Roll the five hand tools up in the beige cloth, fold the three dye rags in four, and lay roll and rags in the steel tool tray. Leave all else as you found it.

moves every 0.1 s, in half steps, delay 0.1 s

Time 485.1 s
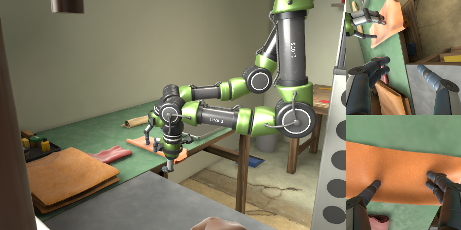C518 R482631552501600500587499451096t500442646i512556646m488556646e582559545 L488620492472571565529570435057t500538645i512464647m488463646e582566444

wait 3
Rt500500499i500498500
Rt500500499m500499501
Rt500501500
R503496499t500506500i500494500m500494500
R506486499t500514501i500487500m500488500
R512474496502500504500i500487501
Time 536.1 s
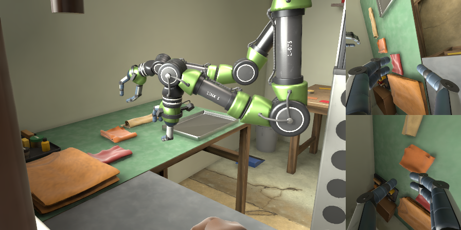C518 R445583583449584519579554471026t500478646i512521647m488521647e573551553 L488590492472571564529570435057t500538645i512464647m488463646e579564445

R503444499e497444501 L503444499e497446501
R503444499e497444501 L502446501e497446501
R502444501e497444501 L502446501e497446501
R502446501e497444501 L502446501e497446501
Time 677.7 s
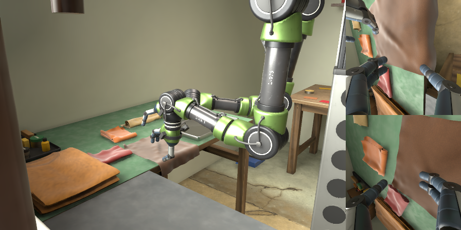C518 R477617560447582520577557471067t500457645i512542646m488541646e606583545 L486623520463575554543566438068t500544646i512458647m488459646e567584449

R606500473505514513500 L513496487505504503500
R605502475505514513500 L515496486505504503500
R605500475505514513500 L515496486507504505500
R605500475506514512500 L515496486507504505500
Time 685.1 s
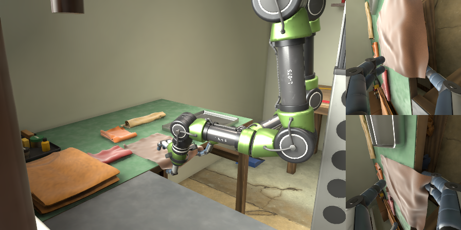C518 R521629551433556548545583467074t500454645i512545646m488546646e638582554 L491631514461556573526583451076t500547646i512454647m488454646e583582440

R504502498t500505500i500495500m500495500 L502502497498500499500t500495500i500505500m500505500
R504502498t500505500i500495500m500495500 Lt500495500i500505500m500505500
R504504498498500499500t500505500i500495500m500495500 L502500497498500499500t500495500i500505500m500505500
R504504498t500505500i500495500m500495500 L502500497498500499500t500495500i500505500m500505500
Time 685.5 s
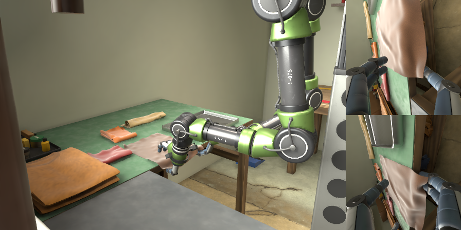C518 R521630550433557548546582467062t500461645i512540646m488540646e638582555 L491632513461557573526582450064t500541646i512460647m488460646e583582439

R504502498498500499500t500505500i500495500m500495500 L503500495t500495500i500505500m500505500
R504502498t500505500i500495500m500495500 L502500497498500499500t500495500i500505500m500505500
R504502498499500497500t500505500i500495500m500495500 L502502497t500495500i500505500m500505500
R506504499t500505500i500495500m500495500 L502502497498500499500t500495500i500505500m500505500
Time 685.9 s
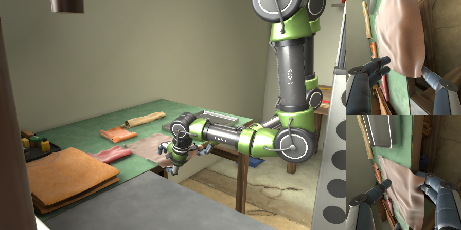C518 R522631550434558548546582466050t500467645i512534646m488535646e638582555 L491632513462558572527582449053t500535646i512465647m488465646e583582440

Rt500505500i500495500m500495500 L502502497t500495500i500505500m500505500
R504502498498500499500t500505500i500495500m500495500 L501500496498500499500t500495500i500505500m500505500
R504502498t500505500i500495500m500495500 L502500497t500495500i500505500m500505500
R504502498498500499500t500505500i500495500m500495500 L502500497497500501500t500495500i500505500m500505500
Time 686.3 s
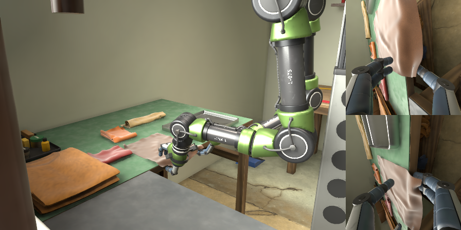C518 R522631550434559548547581465039t500473645i512528646m488529647e638581555 L491632512462558572527581448041t500530646i512471647m488471647e583582440

R504502498t500504500i500495500m500495500 L502502497t500494500i500505500m500505500
R504502498t500504500i500495500m500495500 L503502495498500499500t500495500i500505500m500505500
R504502498499500497500t500504500i500495500m500495500 L503502495498500499500t500494500i500505500m500505500
R504504498t500504500i500495500m500495500 Lt500494500i500505500m500505500
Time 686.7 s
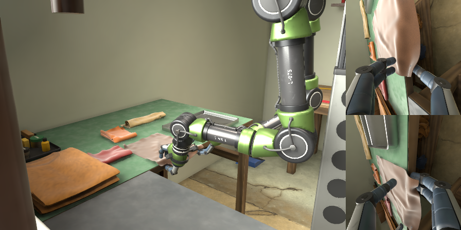C518 R523632550435559547548581465028t500478645i512523646m488523647e638581555 L492633512462559571528581448029t500523646i512477647m488477646e583582440

R504502498t500504500i500495500m500495500 L502500497498500499500t500494500i500505500m500505500
R504502498498500499500t500504500i500495500m500495500 L502500497t500494500i500505500m500505500
R504502498t500504500i500495500m500495500 L502500497498500499500t500494500i500505500m500505500
R504502498498502499500t500504500i500495500m500495500 L502500497t500494500i500505500m500505500
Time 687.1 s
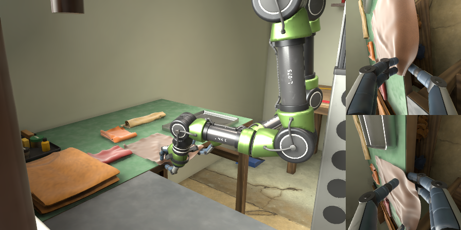C518 R523632549436560547549580465017t500483645i512517646m488518647e638581555 L492633511463560571528580447016t500516646i512483647m488482646e583582440

R504502498t500504500i500495500m500495500 L502500497t500494500i500505500m500505500
R504502498498500499500t500504500i500495500m500495500 L502502497498500499500t500494500i500505500m500505500
R504504498t500504500i500495500m500495500 Lt500494500i500505500m500505500
Rt500504500i500495500m500495500 Lt500494500i500505500m500505500
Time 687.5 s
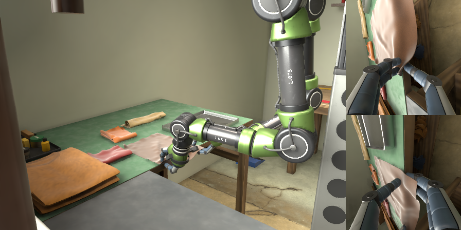C518 R524633549436561547549579464007t500488645i512511647m488512647e638581555 L492633511463561570529579446003t500509646i512488647m488488647e583582440

Rt500504500i500495500m500495500 L501500498t500494500i500505500m500505500
Rt500504500i500495500m500495500 Lt500495500i500506500m500505500
Rt500505500i500495500m500495500 Li500506499m500506499
Rt500505500i500495500m500494500 Lt500497499i500507499m500507499
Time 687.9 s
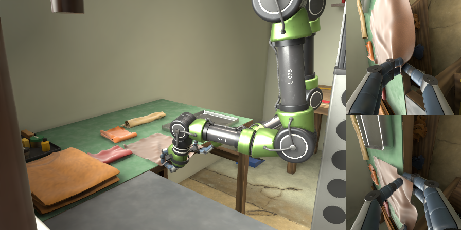C518 R524633549436561546549579464000t500491646i512506647m488508647e638581556 L492633510463561570529579446000t500505647i512492648m488491648e583582440

Rt500501499i500494499m500493499 Li500507499m500508499
Rt500506497i500495498m500494497 Lt500495498i500503499m500504499
Rt500509496i500493497m500492496 Lt500488494i500508496m500509496
Lt500482490i500513493m500513493
Lt500478488i500516492m500517492
Lm500517492
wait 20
R502496501 L500496500
R503494499 L500494500
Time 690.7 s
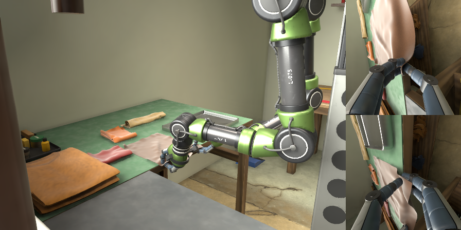C518 R524633549436561546549579464000t500491646i512505648m488506648e638581556 L492633510463561570529579446000t500505647i512495647m488492648e583582440

R503492499501500498500 L500492500
R502492497 L501492498497500501500
R502490497t500509497i500493497 L501492498
R502492497t500510496i500492497m500492497 L502492501
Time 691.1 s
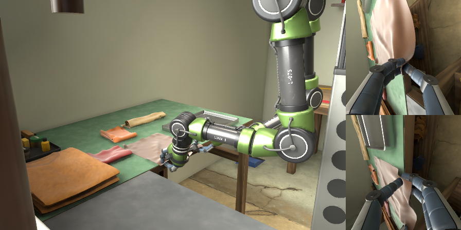C518 R524632549436562547550579464000t500492646i512505648m488506648e639581556 L492633510463561570529579446000t500505647i512495647m488492648e583582440

R504494498t500511495i500491496m500491496 L502494501
Rt500512495
Ri500490495m500490495 L501498498
Rt500512494
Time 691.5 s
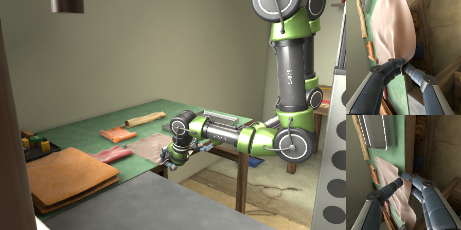C518 R524631549437562547550579464000t500492646i512505648m488506648e639581556 L492632511463562569529578445000t500505647i512495647m488492648e583582440

Rt500513494
Rm500489495
Ri500489495
Rt500513494
Rt500514494
Ri500488495m500488495
Rt500514493
Ri500488494
Rt500515493
Ri500488494m500487494
Rt500515492i500487494
hold
Rt500516492
hold
Rm500486494
Ri500486493m500486493
Rt500517491
hold
Rm500485493
Rt500518491i500485493
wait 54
R499494502498502499500 L499494502
R495488504497502498500 L497488505498500499500
R490478508493500493500 L492478509497496498500
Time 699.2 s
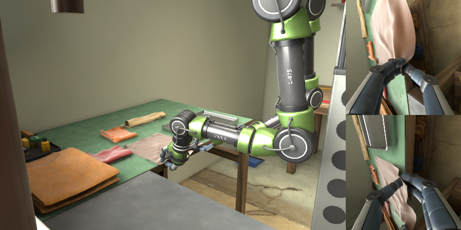C518 R524631549437562547550578463000t500493646i512504647m488505647e639581556 L492631511463562569529578445000t500505647i512495647m488492648e583582440

R485468511491500489500 L487470513495494497500
R481462516490500486500 L484462516495492497500
R479458520490500486500 L482458519493492495500
R478460521489500485500 L478460521493494495500
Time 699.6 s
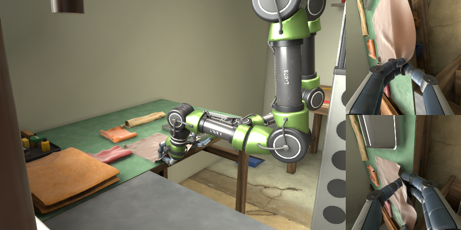C518 R522626551441568544555573459000t500493646i512504647m488505647e640581555 L490627513462564566532576444000t500505647i512495647m488492648e580582441

R474462523487500484500 L474462523493496495500
R470466526487500484500 L472466527493498495500
R467470526487500484500 L471472528493498495500
R466472528487500484500 L468476529493498495500
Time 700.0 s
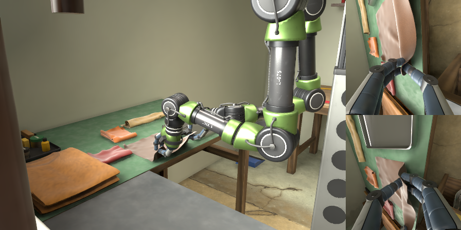C518 R517621555448576538561564454000t500493646i512504647m488505647e639581552 L485621517462568563535573442000t500505647i512495647m488492648e573583445

R465474529488500482500 L467476531495500497500
R464474531488500482500 L467474531495500497500
R466474532488500482500 L467474531495500497500
R466474532487500484500 L467476531493500495500
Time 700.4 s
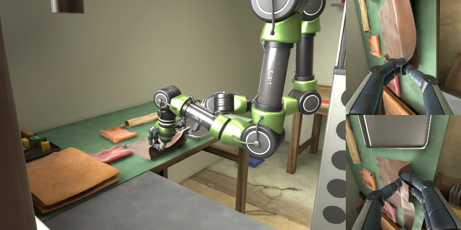C518 R511617560457584532567554450000t500493646i512504647m488505647e634583548 L480617522463571560537570440000t500505647i512495647m488492648e564584450

R464476531487500484500 L467478531493500495500
R464482531487500484500 L467482531493500495500
R464486531488500482500 L466486532492500494500
R463492533488500482500 L464494531489500495500
